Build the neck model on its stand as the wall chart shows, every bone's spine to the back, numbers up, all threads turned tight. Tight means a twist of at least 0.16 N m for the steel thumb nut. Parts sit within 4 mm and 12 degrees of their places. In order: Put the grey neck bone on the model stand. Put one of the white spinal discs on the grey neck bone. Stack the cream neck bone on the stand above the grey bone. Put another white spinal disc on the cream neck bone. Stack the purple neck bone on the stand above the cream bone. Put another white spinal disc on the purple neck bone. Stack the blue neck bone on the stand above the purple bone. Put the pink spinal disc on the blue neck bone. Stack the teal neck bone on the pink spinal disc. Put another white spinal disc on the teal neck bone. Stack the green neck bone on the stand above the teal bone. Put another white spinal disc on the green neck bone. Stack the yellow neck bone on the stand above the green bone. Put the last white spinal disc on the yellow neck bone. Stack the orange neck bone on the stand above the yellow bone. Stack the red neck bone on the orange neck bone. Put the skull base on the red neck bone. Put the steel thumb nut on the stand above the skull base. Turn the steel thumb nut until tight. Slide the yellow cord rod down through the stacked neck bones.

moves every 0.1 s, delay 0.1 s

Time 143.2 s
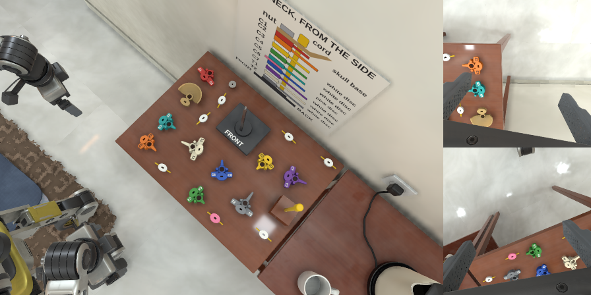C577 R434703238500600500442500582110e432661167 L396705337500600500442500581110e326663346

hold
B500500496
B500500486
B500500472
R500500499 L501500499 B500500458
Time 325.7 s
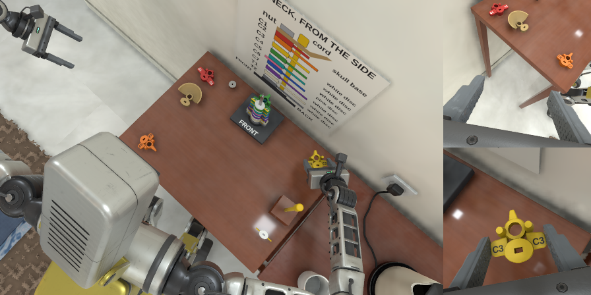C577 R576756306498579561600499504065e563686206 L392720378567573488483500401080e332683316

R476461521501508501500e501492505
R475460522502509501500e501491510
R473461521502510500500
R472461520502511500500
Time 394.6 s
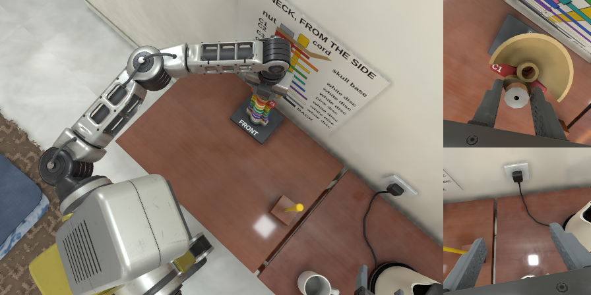C577 R589692223539573556582500443080e528684142 L530716343500600500596500471035e459673341

L500500500500447500500e499497500
L500500500500447500500
L500500500500448500500
L500500500500448500500
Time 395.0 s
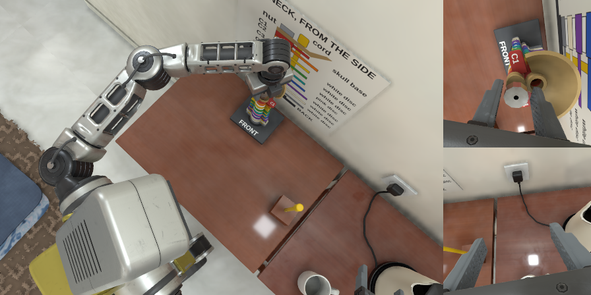C577 R589692223539573556582500443080e528684142 L530716343500600500583500556035e458673341

L500500500500447500500e499498500
L500500500500447500500
L500499500500448500500
L500500500500448500500e500497499
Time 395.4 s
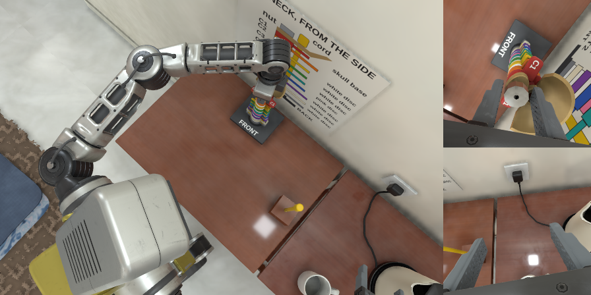C577 R589692223539573556582500443080e528684142 L530716343500600500528500596035e458672341

L500500500500447500500
L500500500500447500500
L500500500500448500500
L500500500500448500500e498498500
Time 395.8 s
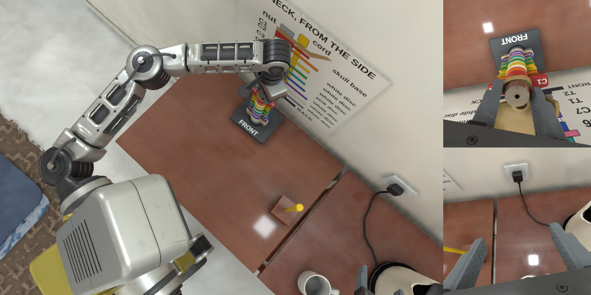C577 R589692223539573556582500443080e528684142 L530716343500600500443499582035e458672341

L500500500500448499500
L500500500500448499500e500495500
L500501500499447500500
L500500500499447500500
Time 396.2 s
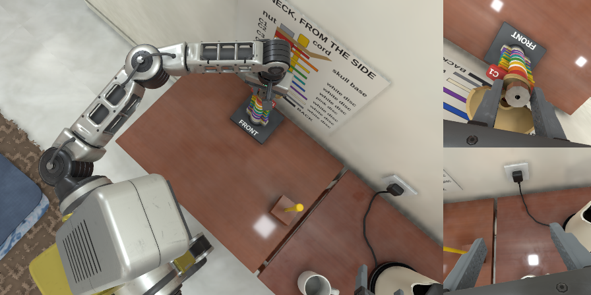C577 R589692223539573556582500443080e528684142 L530716343500600500401500516035e458670341

L500500500500448500500
L500500500500448500500e499495499
L500500500500449500500
L500499500500454500500
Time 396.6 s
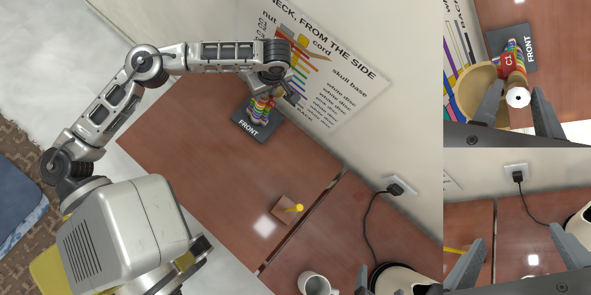C577 R589692223539573556582500443080e528684142 L530716343500600500413500450035e458669341

L500500500500462500500
L500500500500475500500
L500500500500490500485
L500500500500516500500
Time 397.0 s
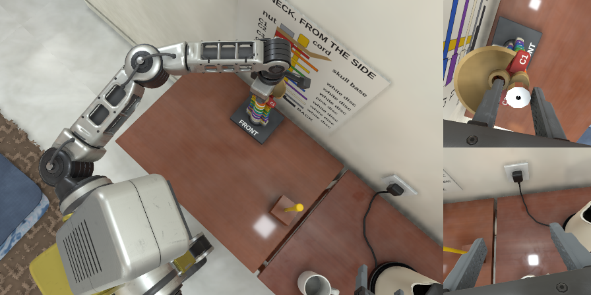C577 R589692223539573556582500443080e528684142 L530716343500600500447500415030e458669341

L500500500500540500500
L501500501500552500500e498500500
L501500501500554500500
L501500501500553500493
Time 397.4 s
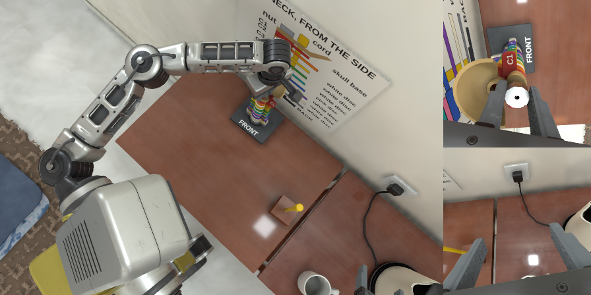C577 R589692223539573556582500443080e528684142 L529716343499600500405499468027e458670341

L501500501500553499500
L501500501500554500500
L501500501500554500500e499501500
L501500501500553500500
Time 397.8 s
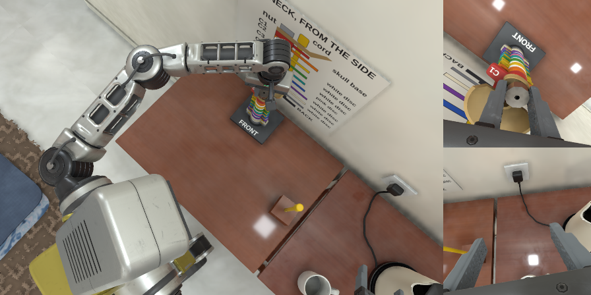C577 R589692223539573556582500443080e528684142 L529716343500600500407500536027e458671341

L501500501500553500500
L501500501500554499500e499500501
L501500501500554500500
L501500501500553500500
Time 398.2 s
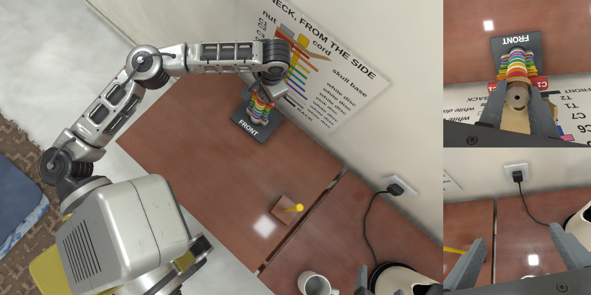C577 R589692223539573556582500443080e528684142 L529716343500600500470500595027e458671341

L501500501500553500500
L501500501500554499500e499499501
L501500501500554499500
L501500501500554500500
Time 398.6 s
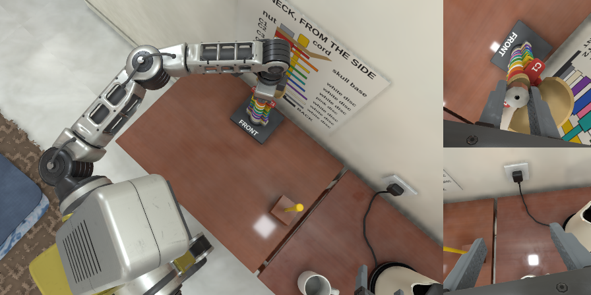C577 R589692223539573556582500443080e528684142 L529716343500600500547500588027e458672341

L501500501500553500500
L501500501500553500500
L501500501500554500500e501498499
L501500501500554500500
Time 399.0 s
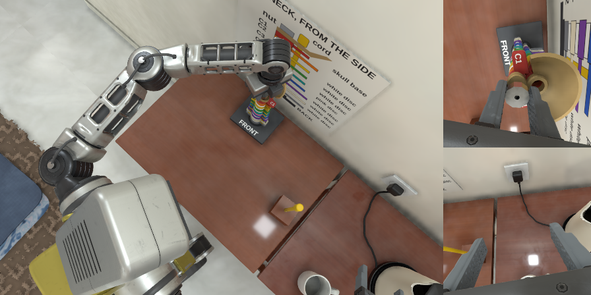C577 R589692223539573556582500443080e528684142 L529716343500600500593500537027e459673341

L501500501500553500500
L501500501500553500500
L501500501500554500500
L501500501500554499500e498498501
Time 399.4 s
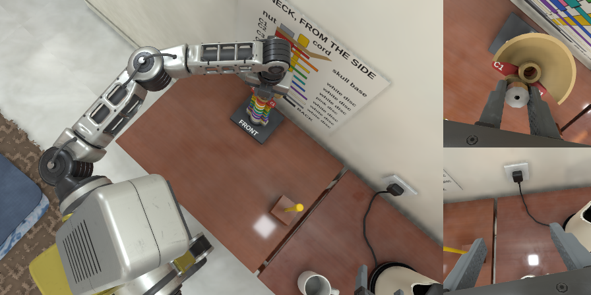C577 R589692223539573556582500443080e528684142 L529716343499600500587500451027e459674341

L501500501500552499500
L501500501500546500500
L501500501500538500500
L501500501500526499500
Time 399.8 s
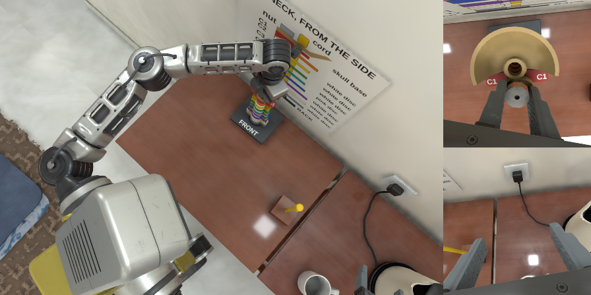C577 R589692223539573556582500443080e528684142 L529716343499600500537500407027e459674341

L501499501500515499500
L501499501500507500500
hold
hold
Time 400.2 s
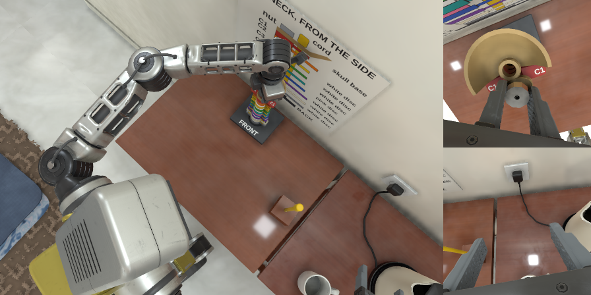C577 R589692223539573556582500443080e528684142 L529716343499600500524500403027e459674341

L501499501500478499510
L501499501501456499508e500496500
L501500501500448500500
L500500499500448500500
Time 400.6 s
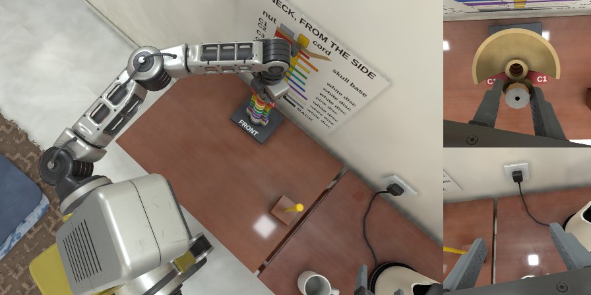C577 R589692223539573556582500443080e528684142 L530716343500600500569500427035e459673341

L500500499500448500500
L499500500500448500500e500496500
L499501500500447500500
L500500500500447500500
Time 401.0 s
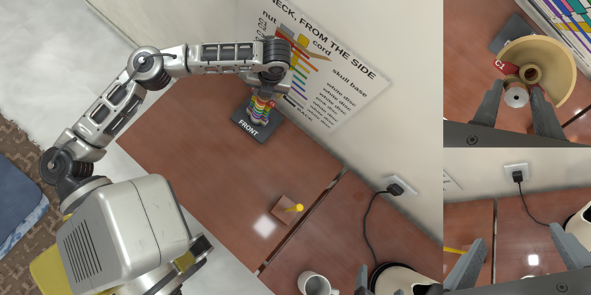C577 R589692223539573556582500443080e528684142 L530716343500600500599500488035e459673341

L500500500500448500500
L500500500500448500500
L500500500500447500500e499497500
L500500500500447500500
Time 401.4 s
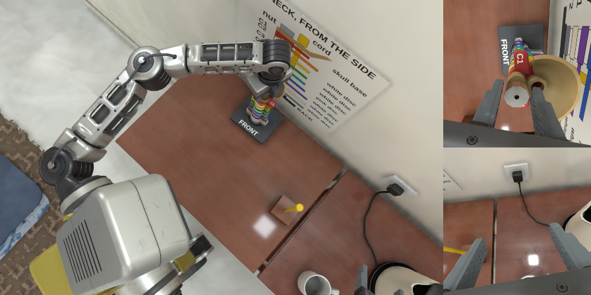C577 R589692223539573556582500443080e528684142 L530716343500600500578500562035e459673341

L500499500500448499500
L500500500500448500500e498499500
L500500501500447500500
L500500500500447500500
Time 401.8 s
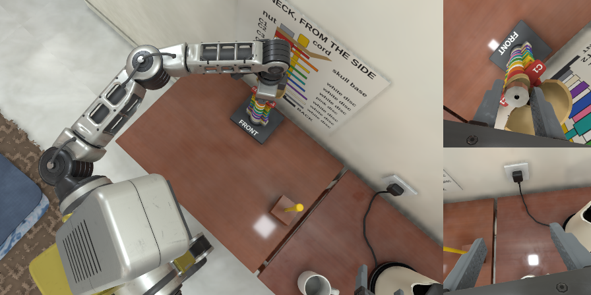C577 R589692223539573556582500443080e528684142 L530716343500600500500500600035e458672341

L500500500500448500500e499496499
L500500500500448500500
L500499500500447499500
L500500500500447499500
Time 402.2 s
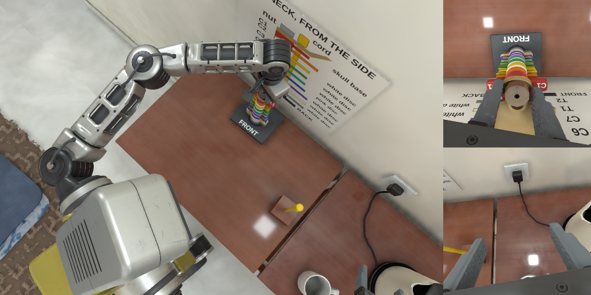C577 R589692223539573556582500443080e528684142 L530716343500600500436499577035e458671341

L500501500499448500500e501497499
L500501500499448500500
L500499500500448500500
L500499500500447500500
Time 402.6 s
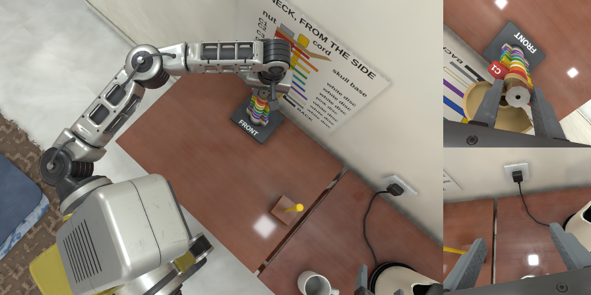C577 R589692223539573556582500443080e528684142 L530716343500600500400500509035e458670341

L500500500500447500500
L500501500500449500500e498497500
L500500500500455500500
L500499500500463500500
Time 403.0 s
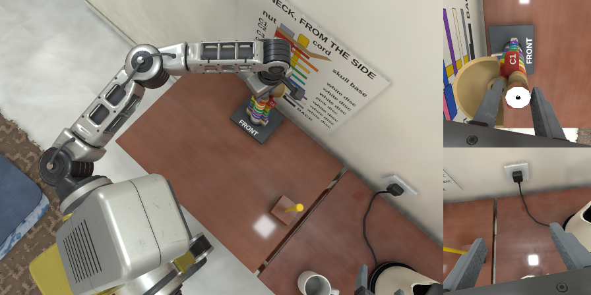C577 R589692223539573556582500443080e528684142 L530716343500600500428500431035e458669341

L500500499500475500500
L500501500500490500485
L500500500500516500500
L500500500500540500500e499499500
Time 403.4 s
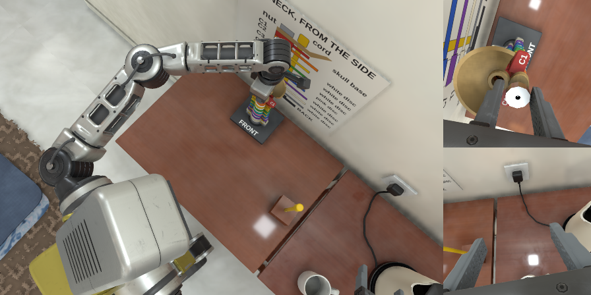C577 R589692223539573556582500443080e528684142 L530716343500600500436500423027e458670341

L501500501500551500500
L501500501500553500500
L501500501500553500500
L501500501500553500500e499500500
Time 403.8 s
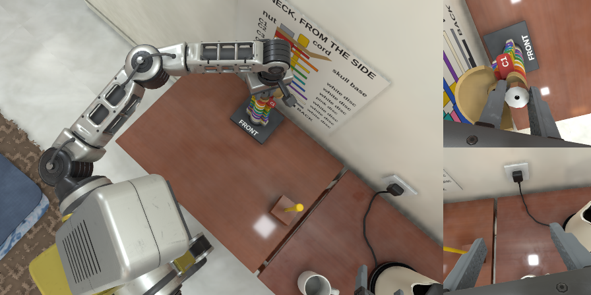C577 R589692223539573556582500443080e528684142 L529716343500600500401500490027e458671341

L501500501500553500500
L501500501500553500500
L501500501500552500500
L501500501500552500500e500499499
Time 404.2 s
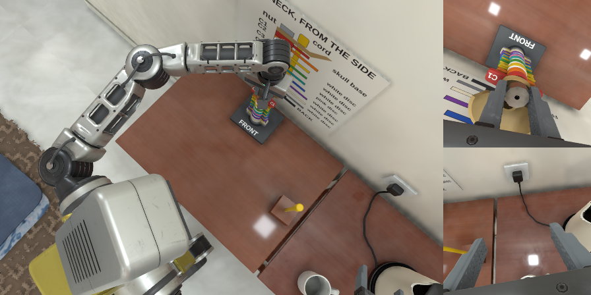C577 R589692223539573556582500443080e528684142 L529716343500600500423500563027e458671341

L501500501500553500500
L501500501500553500500
L501499501500553500500
L501499501500553500500
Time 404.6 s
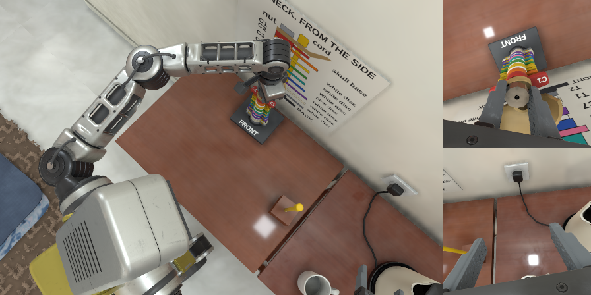C577 R589692223539573556582500443080e528684142 L529716343500600500481500598027e458671341

L501499501500553499500e499499501
L501499501500553499500
L501499501500553500500
L501499501500553500500
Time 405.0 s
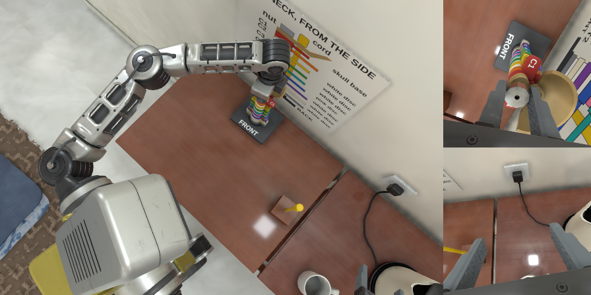C577 R589692223539573556582500443080e528684142 L529716343500600500565500576027e458672341

L501499501500553500500e500498499
L501499500500553500500
L501499500500553500500
L501499500500553500500
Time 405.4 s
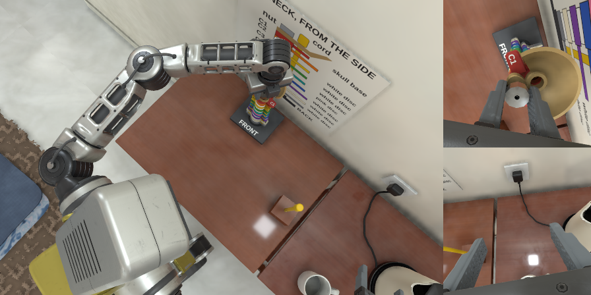C577 R589692223539573556582500443080e528684142 L529716343500600500599500517027e459672341

L501499500500552500500
L501499500500552500500e501499499
L501499501500553500500
L501499501500552500500
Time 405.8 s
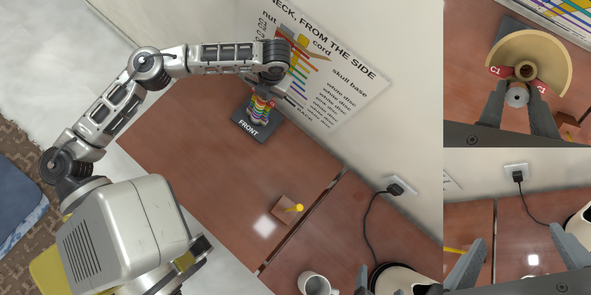C577 R589692223539573556582500443080e528684142 L530716343500600500581500442027e459673341

L501499501500546500500
L501499500500537499500e498498501
L501499501500525499500
L501499501500514500500
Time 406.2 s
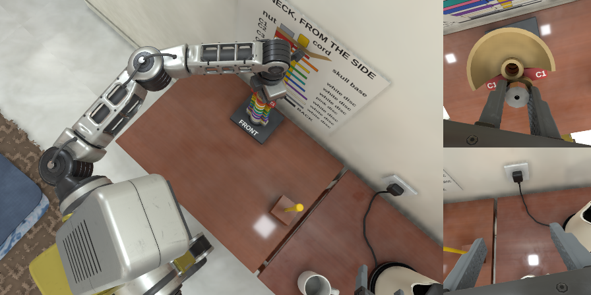C577 R589692223539573556582500443080e528684142 L530716343500600500532500405027e459674341

L501499501500506500500
hold
hold
L501499501500477499510
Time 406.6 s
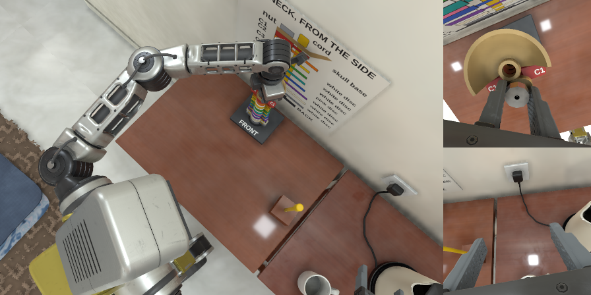C577 R589692223539573556582500443080e528684142 L530716343500600500523500403027e459673341

L501499501500455499508
L500500500500448500500
L499500499500447501500e500497499
L500500500500447500500
